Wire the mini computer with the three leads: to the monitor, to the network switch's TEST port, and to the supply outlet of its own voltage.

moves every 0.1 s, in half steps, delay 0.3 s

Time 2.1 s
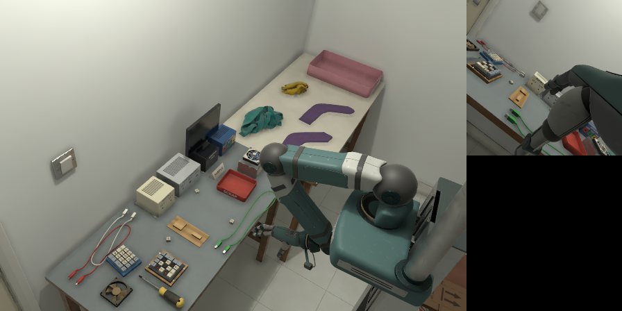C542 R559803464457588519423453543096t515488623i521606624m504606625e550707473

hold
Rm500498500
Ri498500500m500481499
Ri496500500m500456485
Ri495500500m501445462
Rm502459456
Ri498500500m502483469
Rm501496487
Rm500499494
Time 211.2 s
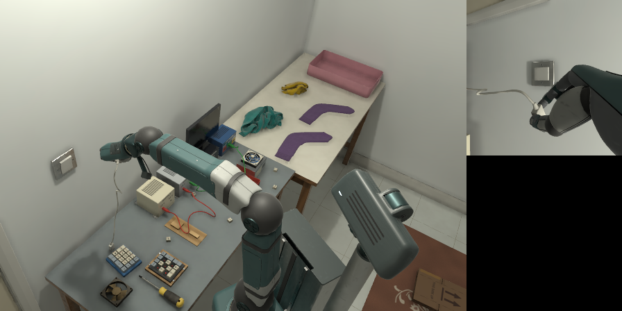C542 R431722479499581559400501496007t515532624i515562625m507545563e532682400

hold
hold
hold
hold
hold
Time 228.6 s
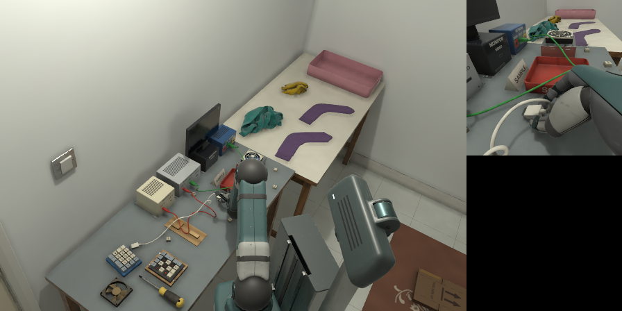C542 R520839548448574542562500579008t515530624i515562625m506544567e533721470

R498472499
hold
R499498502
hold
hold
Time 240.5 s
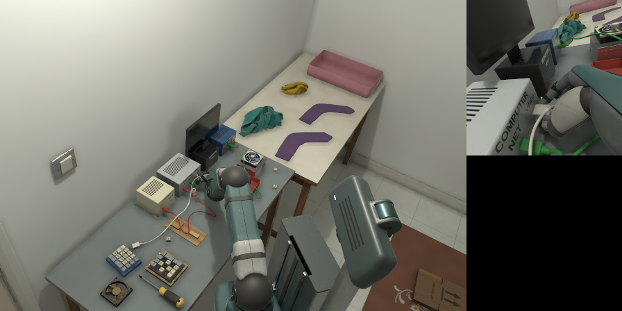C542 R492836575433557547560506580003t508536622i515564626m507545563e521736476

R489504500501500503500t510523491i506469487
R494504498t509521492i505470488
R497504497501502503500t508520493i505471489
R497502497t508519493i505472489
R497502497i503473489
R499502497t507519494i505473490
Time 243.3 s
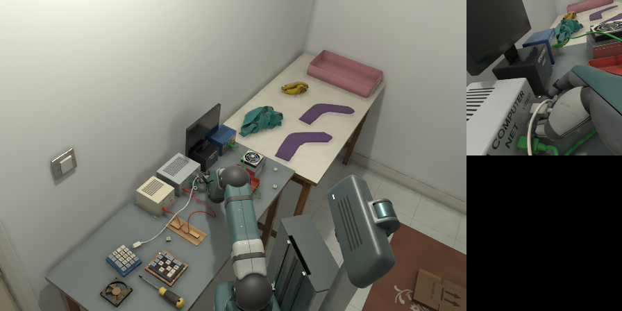C542 R494836573433556549562507578018t515523624i515570625m506544577e522735475

R541470463500506500500
R533458454500504500500m500499499
R521448446
R507442437498498495500
R495442437496492488500
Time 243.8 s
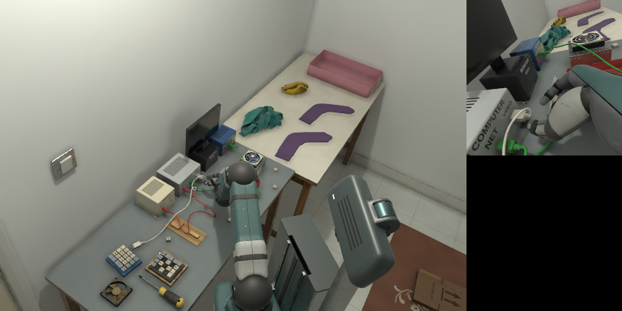C542 R504830566435555552566507575018t515523624i515570625m506544575e527726472

R476464447492484480500
R460490458492478476500
R440504460491474478500
R425508454492472480500
R417510447496470482500
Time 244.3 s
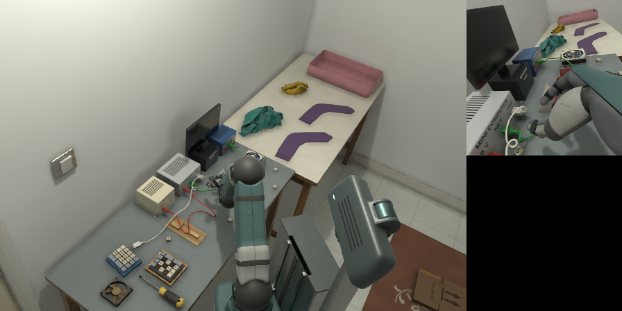C542 R505817550437562547562503578018t515523624i515570625m506543574e528709459

R414510442495470483500
R416510438496472486500
R419512435496470486500
R420512433497470484500
R421512430496470486500
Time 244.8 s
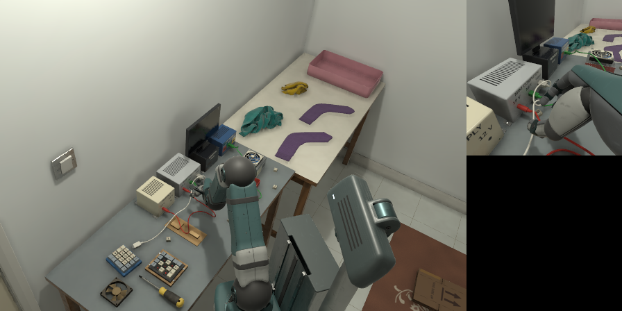C542 R487820536441576527540498592018t515523624i515570625m506543574e520705454

R425510425498468487500
R428512422499468485500
R432512421499468485500
R437512420499468485500
R441510420501468485500
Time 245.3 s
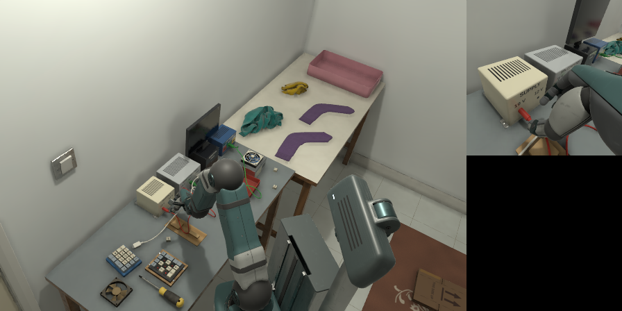C542 R466823516448585510512496599018t515523624i515570625m506543574e512703448

R445510421501468485500
R451510428501468485500
R457508440502470484500
R463506455502470482500
R469504468502472482500
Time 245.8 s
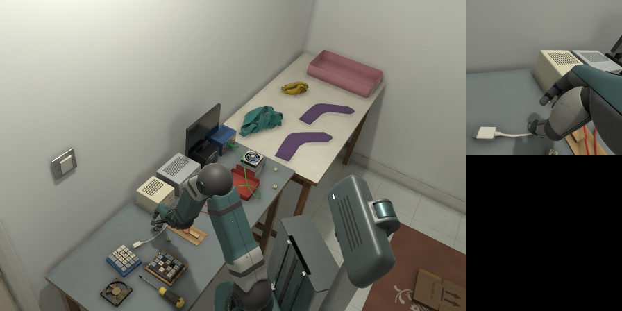C542 R451827494460592496481496598018t515523624i515570625m506543574e504701440

R476504477501480485500
R484502486501486492500
R490500492501492496500
hold
hold
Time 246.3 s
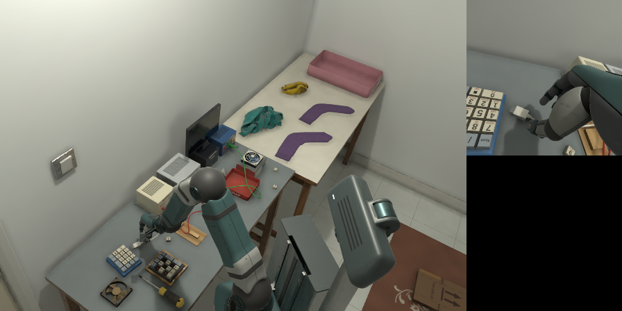C542 R444829483477597489456499590018t515523624i515570625m506543574e500701436

hold
R494516504499496496500
R488532511499492491500
R482540515500490489500
R483540513499490491500
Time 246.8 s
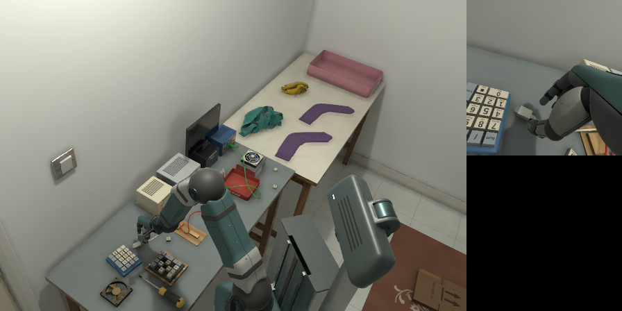C542 R442829482480597489452500588018t515523624i515570625m506543574e499701435

R488534509500494494500
R494528504501496496500
R497526501501498498500
R500522500
R500512500
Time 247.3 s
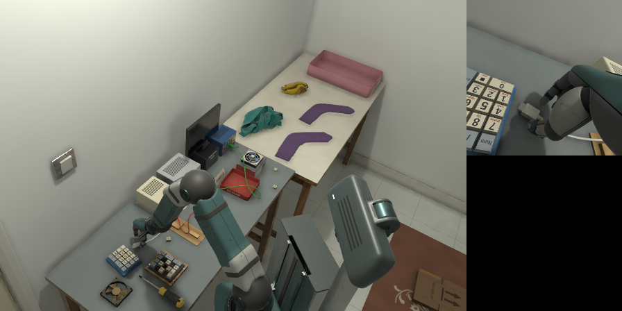C542 R439840485489599487446505584018t515523624i515570625m506543574e493708441

hold
hold
Rt500504500i500496500
hold
hold
Rt500503500i500496500
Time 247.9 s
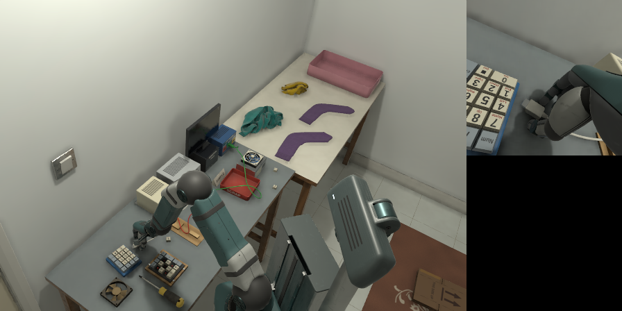C542 R439843485489599487445505584018t515523624i515570625m506543574e491711443

hold
Rt500503500i500496500
Ri500496500
Rt499503500i500496500
Rt499500500i500499500
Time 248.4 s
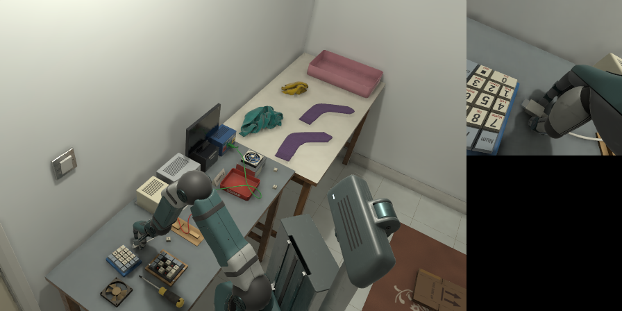C542 R439843485489599487445505584010t515528624i515564625m506543574e491711443

Rt500502500i500497499m500500498
Rm500500497
Rt501505499i501496499m500500497
Rm500500497
Rm500500497
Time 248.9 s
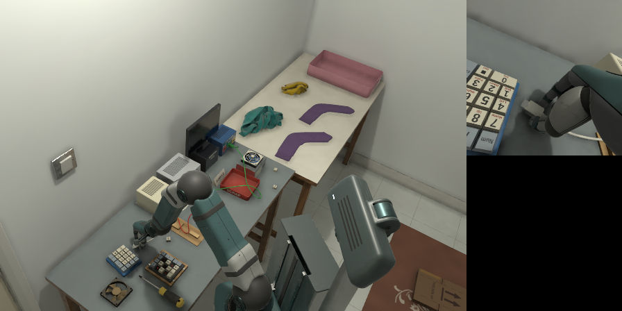C542 R439843485489599487445505584008t515529624i515562626m506543574e491711443

hold
hold
R500500500499506504500
R502500501499512510500
R504502501497518516500
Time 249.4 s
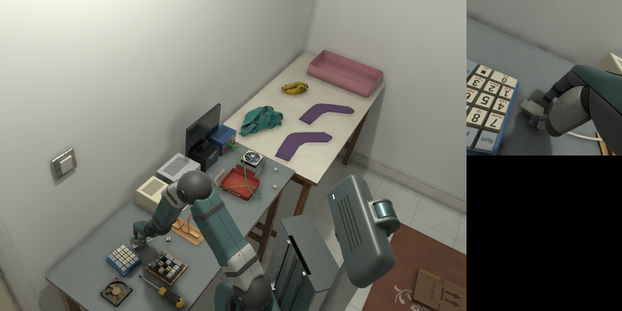C542 R439843485489599487445505584007t515530624i516562625m507544569e491711443

R506502502495522520500
R506502502495524521500
R506500502495524521500
R508502503495524521500
R508502503494524523500
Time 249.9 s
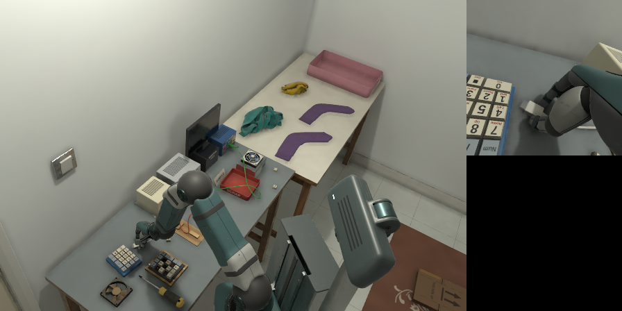C542 R439844485475596487458501591007t515530624i516562625m507543569e491712444

R508502503494524523500
R508502503495524526500
R508504503497522527500
R509504503497520527500
R508504503497518527500
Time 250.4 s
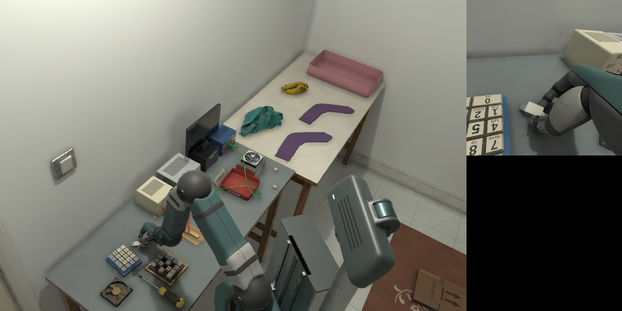C542 R440843486452587491480500598007t515530624i516562625m507543569e491714446

R508504503498516525500
R506502502499512521500
R504502501501508515500
hold
R502502501499502502500
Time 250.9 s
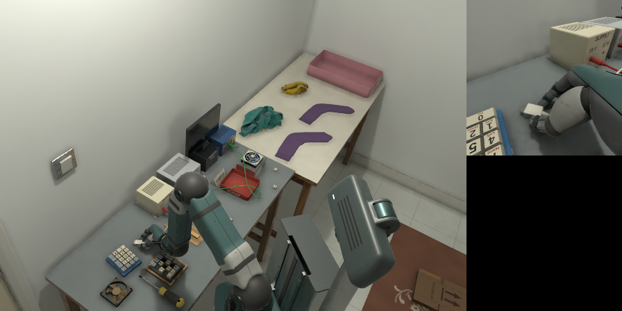C542 R441844487432573499498500600007t516530624i516562625m507543569e489720450

hold
hold
hold
hold
Rt501507498i500493498m500500499
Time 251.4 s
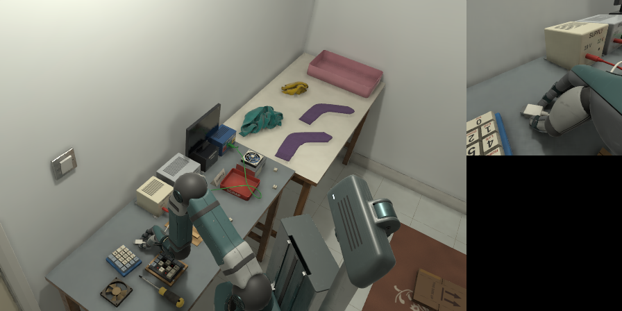C542 R441844487428569501501500600007t516530624i516562625m507543569e488722451

R500496500t502510497i501490497m500500497
R500476500
R500456500m500500497
R500450500t501509498m500500497
R500454500t500509498m500501498
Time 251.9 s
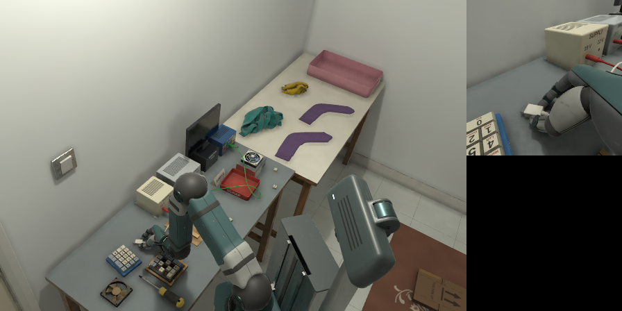C542 R441843487428570501501500600006t516531624i515561625m507544567e488722451

R500472500m500501498
hold
hold
R498500499
R500496500t501511497i502488496
